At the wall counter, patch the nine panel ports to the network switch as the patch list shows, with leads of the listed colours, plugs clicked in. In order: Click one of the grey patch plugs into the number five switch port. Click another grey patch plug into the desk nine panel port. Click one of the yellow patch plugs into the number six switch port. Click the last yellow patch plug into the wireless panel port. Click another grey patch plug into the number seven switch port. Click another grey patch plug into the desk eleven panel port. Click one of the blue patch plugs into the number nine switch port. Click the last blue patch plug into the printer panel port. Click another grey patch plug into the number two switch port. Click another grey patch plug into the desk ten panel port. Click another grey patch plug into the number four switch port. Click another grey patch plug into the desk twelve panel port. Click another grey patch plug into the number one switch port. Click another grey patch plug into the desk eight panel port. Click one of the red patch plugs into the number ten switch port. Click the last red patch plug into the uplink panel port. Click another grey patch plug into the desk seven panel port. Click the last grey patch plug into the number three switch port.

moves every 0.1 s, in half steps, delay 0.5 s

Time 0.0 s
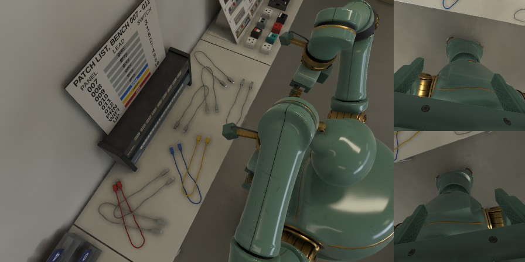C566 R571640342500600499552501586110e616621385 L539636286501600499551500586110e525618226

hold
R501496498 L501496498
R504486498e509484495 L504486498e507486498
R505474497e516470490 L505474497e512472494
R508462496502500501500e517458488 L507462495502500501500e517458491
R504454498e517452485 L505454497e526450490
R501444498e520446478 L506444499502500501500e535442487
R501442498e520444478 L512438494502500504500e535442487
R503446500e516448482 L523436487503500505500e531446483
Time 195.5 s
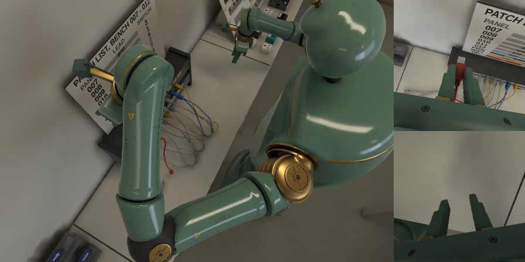C566 R544713436483598501505500600033e619688442 L453618316444581520541505591014e483616247

hold
hold
hold
hold
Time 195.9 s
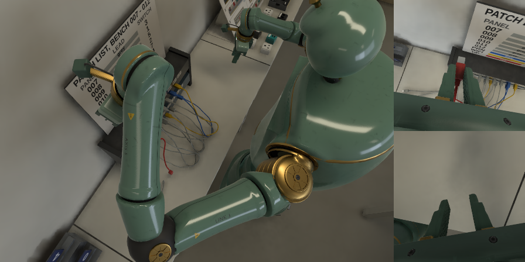C566 R544712436483598501505500600033e619688442 L453618316444581520541505591014e483616247

hold
hold
hold
hold
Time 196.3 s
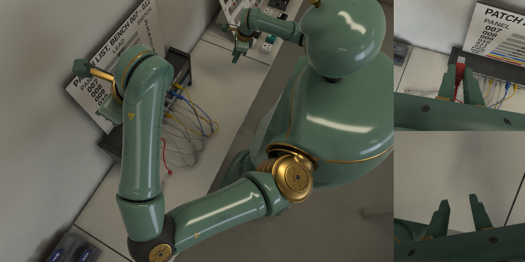C566 R544712436483598501505500600033e619688442 L453618316444581520541505591014e483616247

hold
hold
hold
hold
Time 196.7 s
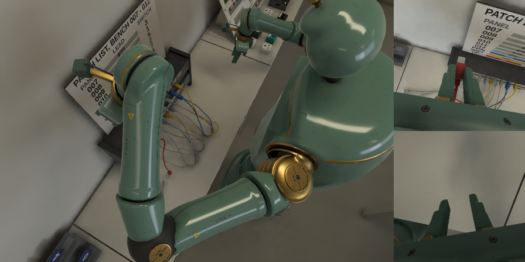C566 R544712436483598501505500600033e619688442 L453618316444581520541505591014e483616247

hold
hold
hold
hold
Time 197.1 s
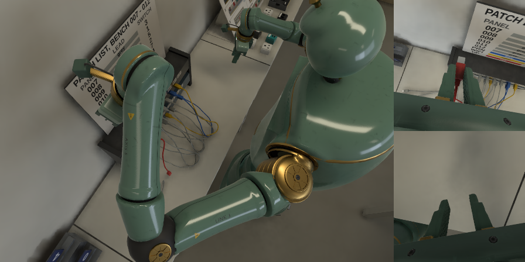C566 R544712436483598501505500600033e619688442 L453618316444581520541505591014e483616247

hold
hold
hold
hold
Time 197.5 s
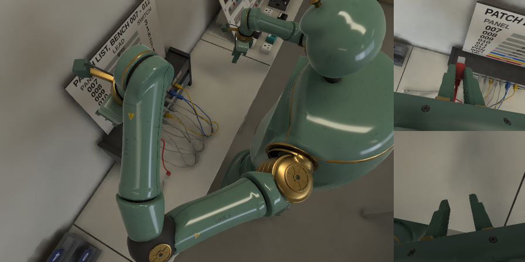C566 R544713436483598501505500600033e619688442 L453618316444581520541505591014e483616247

hold
hold
hold
hold
L521498476501508496500e518494468
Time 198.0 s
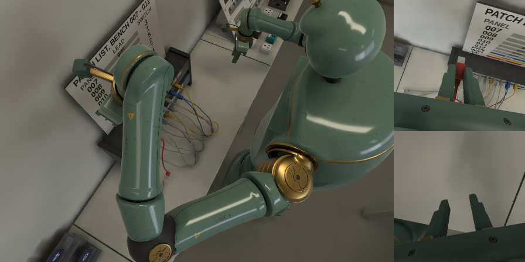C566 R544713436483598501505500600033e619688442 L453618316444581520541505591014e483616247

L542496449502516491500
L555494434501520488500
L554504438501520488500
L544534466501522493500
L532568495501524496500
L514590521503522502500
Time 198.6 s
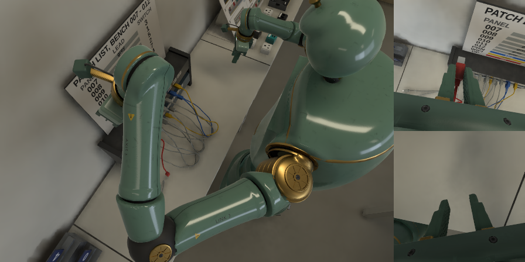C566 R544713436483598501505500600033e619688442 L454618315446581521542505590014e484616245

L499596540506516505500
L495598552508514506500
L494598556507514508500e497550500
L494598553507514508500e497554500
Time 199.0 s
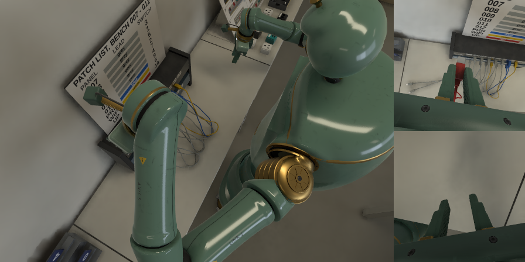C566 R544712436483598501505500600033e619688442 L464620304454584530555501583014e491619231

L492600552507514508500e498552503
L492600552509514507500
L494600553509514507500
L495598555508514506500
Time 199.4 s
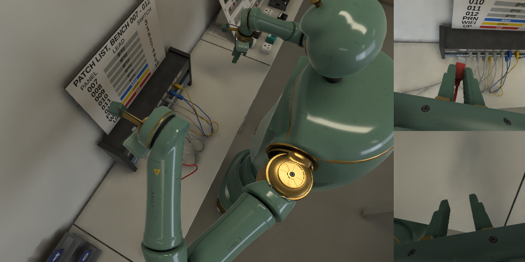C566 R544712436483598501505500600033e619688442 L465639311456582538566500576014e493630227

L499596560508512506500
L508584570506508505500
L523570581505504504500
L537550592502498504500
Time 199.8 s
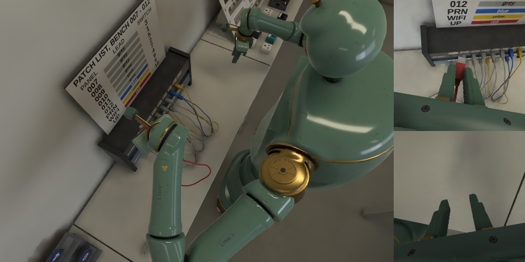C566 R544712436483598501505500600033e619688442 L464660322456577546573500569014e492641228

L545536599503492502500
L546528600502490501500
L546528600502492501500
L549526600502492501500
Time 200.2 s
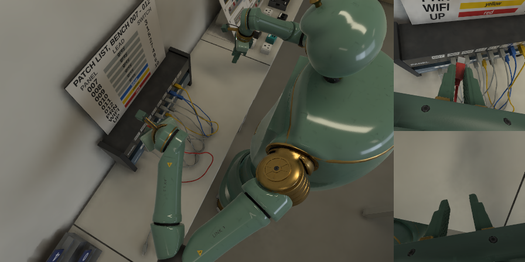C566 R544712436483598501505500600033e619688442 L464679334458573554578500562014e490653234

L550528598502492501500
L550528598502492501500
L549528597502490501500e523528617
L549524597500488500500e530522620
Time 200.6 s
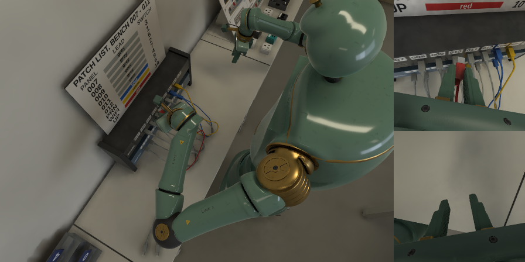C566 R544713436483598501505500600033e619688442 L472688354455572553576500565014e484666255

L547518593500482500500e541518619
L542508579502474501500
L534500560502466501500
L526508538500468500500
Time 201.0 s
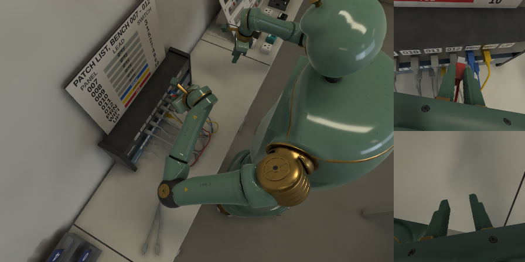C566 R544713436483598501505500600033e619688442 L482695374451571551572500569014e485675281

L517524524500476500500
L507542511500486500500
L503552502e504506498
L501556498
